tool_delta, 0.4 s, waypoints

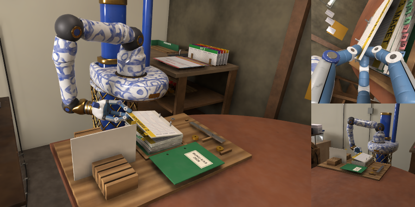R -89 426 878, 99 4 -13, -6 99 -10, 4, tips 0 -12 148, 7 7 146, -7 6 146. Base. Camera 524, 2 39 92, 100 -6 0

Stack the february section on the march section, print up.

R500502500500500500513t500493499i508503500m492503500 B500500500
